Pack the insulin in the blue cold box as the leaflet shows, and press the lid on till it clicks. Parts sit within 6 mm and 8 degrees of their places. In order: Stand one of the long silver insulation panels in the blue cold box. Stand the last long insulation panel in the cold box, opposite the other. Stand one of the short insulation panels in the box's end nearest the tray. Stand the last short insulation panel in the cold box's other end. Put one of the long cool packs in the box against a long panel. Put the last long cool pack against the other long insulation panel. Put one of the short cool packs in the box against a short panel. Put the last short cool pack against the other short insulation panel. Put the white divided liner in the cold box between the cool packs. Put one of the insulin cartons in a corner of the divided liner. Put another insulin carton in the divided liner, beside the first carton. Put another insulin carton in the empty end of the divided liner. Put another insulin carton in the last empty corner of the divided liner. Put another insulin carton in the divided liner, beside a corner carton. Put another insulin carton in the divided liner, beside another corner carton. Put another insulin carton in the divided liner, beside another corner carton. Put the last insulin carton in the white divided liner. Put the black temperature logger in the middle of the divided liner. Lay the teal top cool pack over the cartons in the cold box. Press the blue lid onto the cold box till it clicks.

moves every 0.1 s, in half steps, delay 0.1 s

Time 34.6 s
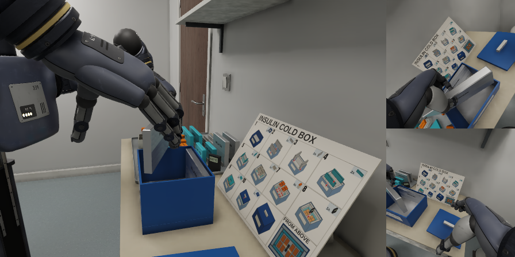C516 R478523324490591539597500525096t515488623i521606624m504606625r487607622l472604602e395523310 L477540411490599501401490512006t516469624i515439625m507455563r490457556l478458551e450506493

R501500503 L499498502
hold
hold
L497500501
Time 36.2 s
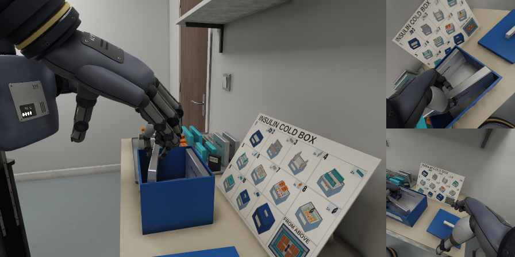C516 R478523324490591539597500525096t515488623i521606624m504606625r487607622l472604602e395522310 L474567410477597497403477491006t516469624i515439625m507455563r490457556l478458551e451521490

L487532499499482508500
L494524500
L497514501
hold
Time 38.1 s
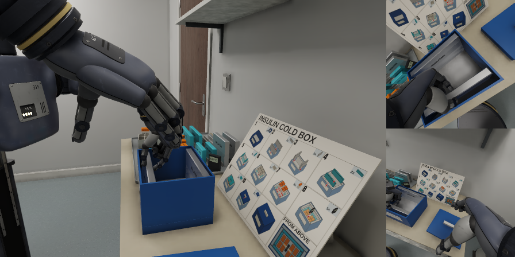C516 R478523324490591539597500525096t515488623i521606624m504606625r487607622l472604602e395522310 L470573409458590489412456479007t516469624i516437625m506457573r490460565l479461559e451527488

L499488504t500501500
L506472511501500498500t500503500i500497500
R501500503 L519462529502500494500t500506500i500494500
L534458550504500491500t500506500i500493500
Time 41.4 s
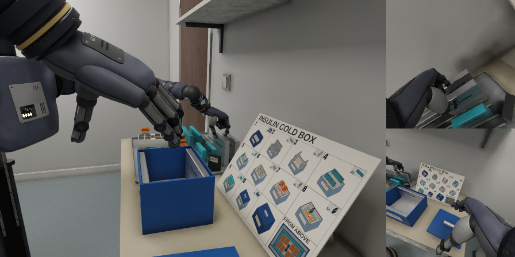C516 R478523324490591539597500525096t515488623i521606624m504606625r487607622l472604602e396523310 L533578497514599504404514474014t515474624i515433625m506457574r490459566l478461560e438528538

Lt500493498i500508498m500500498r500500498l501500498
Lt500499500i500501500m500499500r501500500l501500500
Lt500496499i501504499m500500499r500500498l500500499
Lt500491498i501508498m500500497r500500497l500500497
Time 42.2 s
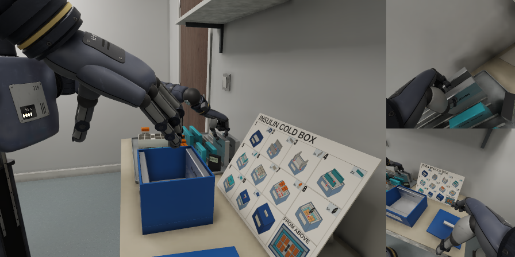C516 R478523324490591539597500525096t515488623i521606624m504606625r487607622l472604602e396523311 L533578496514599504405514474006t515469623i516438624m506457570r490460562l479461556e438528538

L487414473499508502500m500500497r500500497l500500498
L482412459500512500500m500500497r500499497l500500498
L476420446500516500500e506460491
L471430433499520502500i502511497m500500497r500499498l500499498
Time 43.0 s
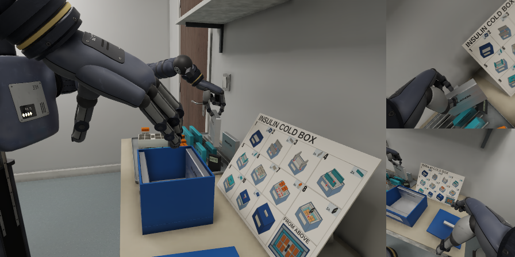C516 R478523324490591539597500525096t515488623i521606624m504606625r487607622l472604602e395523310 L523547474514599500401514497006t515468623i516439625m507456564r490459557l479459552e440516535

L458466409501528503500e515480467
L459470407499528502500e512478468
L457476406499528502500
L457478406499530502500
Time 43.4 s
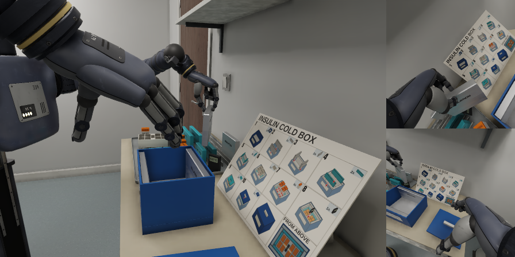C516 R478523324490591539597500525096t515488623i521606624m504606625r487607622l472604602e396523310 L514539454512599498403512519006t516468623i516438625m507456563r490458556l478459551e443511527

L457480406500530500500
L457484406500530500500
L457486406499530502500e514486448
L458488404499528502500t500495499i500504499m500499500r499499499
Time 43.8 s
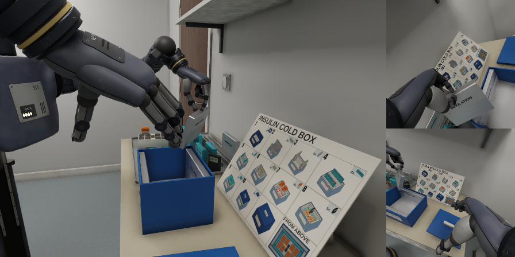C516 R478523324490591539597500525096t515488623i521606624m504606625r487607622l472604602e396523310 L504535432511599496409512541000t516461621i517446622m507456563r490458556l478459551e447510517

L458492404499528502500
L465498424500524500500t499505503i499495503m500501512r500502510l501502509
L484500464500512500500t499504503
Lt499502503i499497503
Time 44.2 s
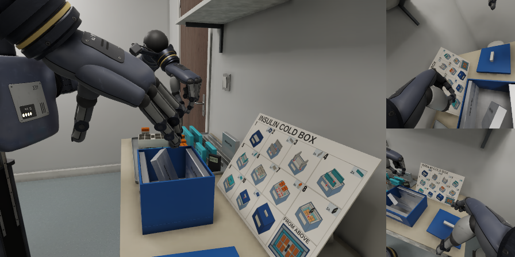C516 R478523324490591539597500525096t515488623i521606624m504606625r487607622l472604602e396523310 L495533411509599494420510559000t516461623i516445624m507457569r490459561l479460555e450508504

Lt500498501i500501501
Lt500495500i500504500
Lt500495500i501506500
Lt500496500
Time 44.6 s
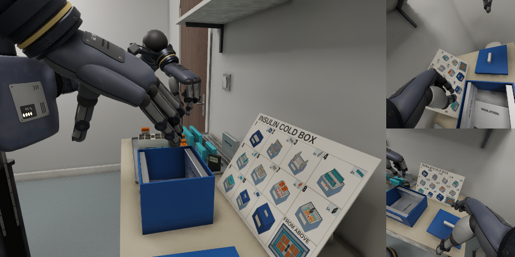C516 R478523325490591539597500525096t515488623i521606624m504606625r487607622l472604602e396523310 L495533412508599494420510559000t515461624i516444626m507456575r490460566l479461560e450508504

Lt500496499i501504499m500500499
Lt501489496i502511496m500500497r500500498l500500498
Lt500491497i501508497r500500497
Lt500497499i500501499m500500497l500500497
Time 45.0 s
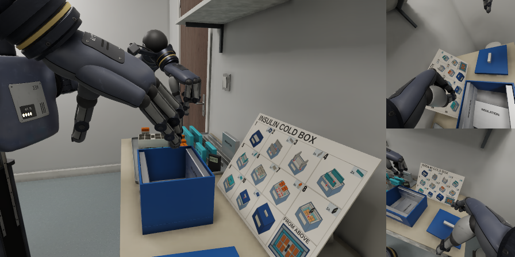C516 R478523324490591539597500525096t515488623i521606624m504606625r487607622l472604602e396523310 L495533412508599494420510559000t515459625i517449625m507456574r490460566l479461560e450508504

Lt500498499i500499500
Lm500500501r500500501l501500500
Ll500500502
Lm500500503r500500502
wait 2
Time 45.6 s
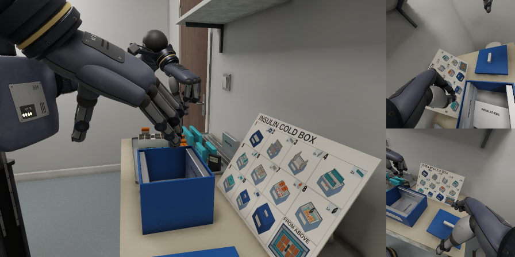C516 R478523324490591539597500525096t515488623i521606624m504606625r487607622l472604602e396523310 L495533412508599494420510559000t515461625i517450625m507456574r490460565l478461559e450508504

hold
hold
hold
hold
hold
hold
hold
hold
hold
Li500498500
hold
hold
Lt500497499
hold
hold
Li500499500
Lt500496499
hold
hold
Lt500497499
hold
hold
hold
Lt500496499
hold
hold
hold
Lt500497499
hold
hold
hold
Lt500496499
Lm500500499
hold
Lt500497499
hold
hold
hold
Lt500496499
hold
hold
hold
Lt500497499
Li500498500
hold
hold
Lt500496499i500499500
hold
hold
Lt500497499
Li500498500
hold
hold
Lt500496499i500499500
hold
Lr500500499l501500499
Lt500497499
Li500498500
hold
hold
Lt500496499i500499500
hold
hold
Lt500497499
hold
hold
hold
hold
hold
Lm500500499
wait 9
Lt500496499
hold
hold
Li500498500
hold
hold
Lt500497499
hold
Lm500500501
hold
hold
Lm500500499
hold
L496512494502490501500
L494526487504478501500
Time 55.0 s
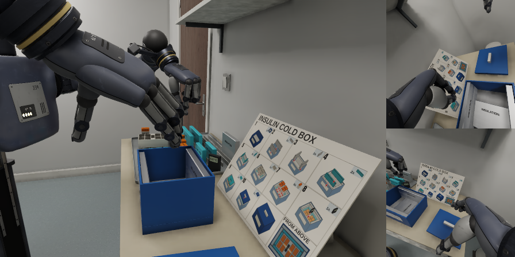C516 R478523324490591539597500525096t515488623i521606624m504606625r487607622l472604602e396523310 L495533412508599494420510559000t514461624i518450625m507456572r490460564l479461558e450508504

L493536480506470502500
L491542475507464503500
L491544475507462503500
L490544477507464503500
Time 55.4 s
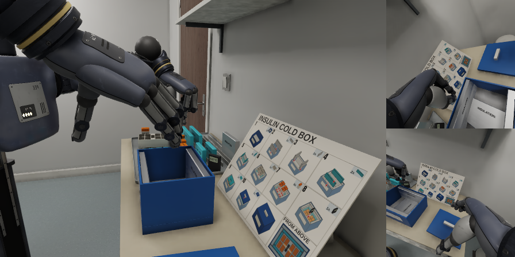C516 R478523324490591539597500525096t515488623i521606624m504606625r487607622l472604602e396523310 L494541408507600499409507541000t514461624i518450625m507456572r490460564l479461558e450508497

L491544479507464503500
L491542479507464503500
L492544477506464502500e493504435
L492546477506462502500
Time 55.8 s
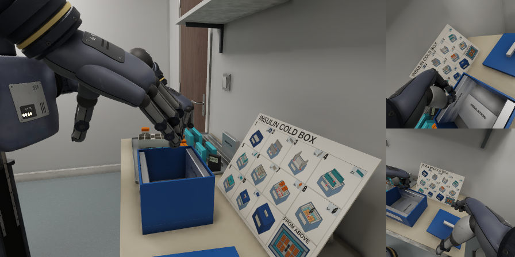C516 R478523324490591539597500525096t515488623i521606624m504606625r487607622l472604602e396523310 L492550403504600506401503514000t514461624i518450625m507456572r490460564l479461558e450510484

L491548479507464503500
L491556479507466503500
L494568483506470502500
L494580487504476501500
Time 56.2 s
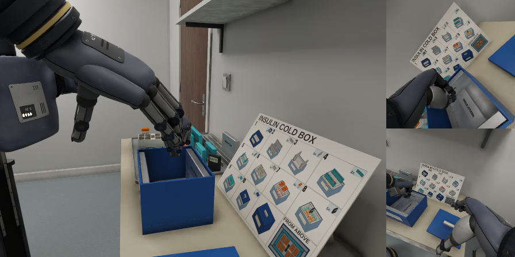C516 R478523324490591539597500525096t515488623i521606624m504606625r487607622l472604602e396523310 L490562399499599512401501487000t514461624i518450625m507456572r490460564l479461558e448514469

L497586492502488501500
L499588497
L502584501500500500500e495558491
L500580500
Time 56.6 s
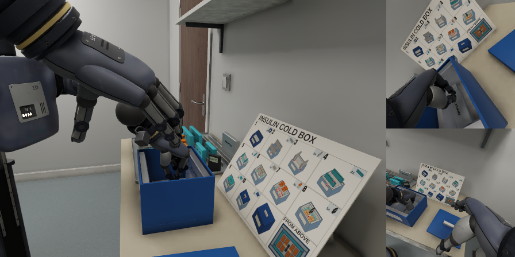C516 R478523324490591539597500525096t515488623i521606624m504606625r487607622l472604602e396523310 L489580397497599513403500476000t514461624i518450625m507456572r490460564l479461558e445525463

L500570500
L500556500e491548496
L499536504e494538504
L496520509
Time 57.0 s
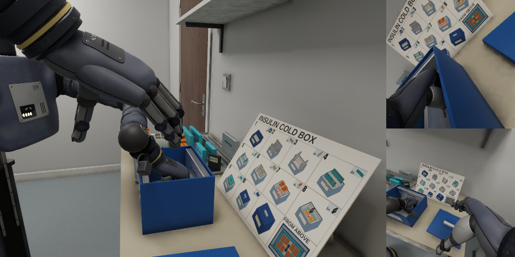C516 R478523324490591539597500525096t515488623i521606624m504606625r487607622l472604602e396523310 L489596396497599513403500476000t514461624i518450625m507456572r490460564l479461558e444536461

L497508518
L492502527
L491500535
L491500539
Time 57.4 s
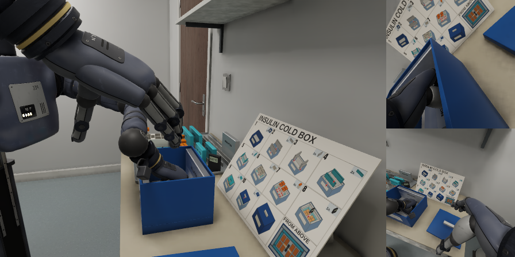C516 R478523324490591539597500525096t515488623i521606624m504606625r487607622l472604602e396523310 L488599400497599513403500476000t514461624i518450625m507456572r490460564l479461558e445539466

L491500539
L490500537e512492535
L493500529e511484528
L496498520
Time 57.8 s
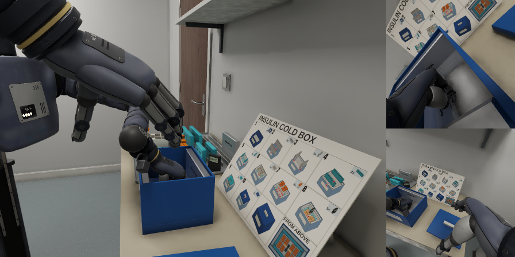C516 R478523324490591539597500525096t515488623i521606624m504606625r487607622l472604602e396523310 L486599408497599513403500476000t514461624i518450625m507456572r490460564l479461558e447539475

L497498512
Lt500496499
hold
hold
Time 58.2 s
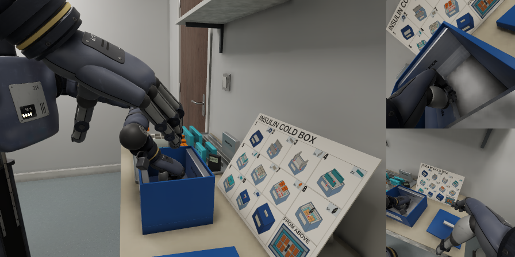C516 R478523324490591539597500525096t515488623i521606624m504606625r487607622l472604602e396523310 L486599411497599513403500476000t515461625i518450625m507456572r490460564l479461558e448538478

Lt499497499
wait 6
Li500498500
Li500498500
Lt499497498i500498500
Li500498500
Li500498500
Lt499495498i500500499m500500499r500500499l500500499
Lm500500498r500499498l500500498
Lm500500497r500500497
L499496504t499496499i500499500r500499498l500499498
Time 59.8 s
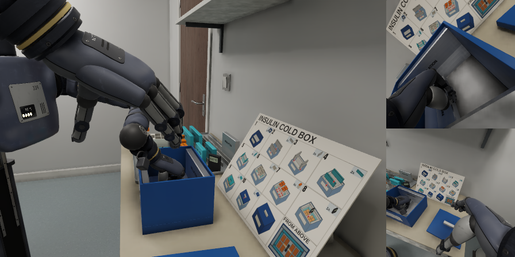C516 R478523324490591539597500525096t515488623i521606624m504606625r487607622l472604602e396523310 L486599411497599513403500476000t516461624i518450625m507456571r490460563l479461557e448538478

L499488504
L499480504r500499499
L499472504
L498466506m500500499
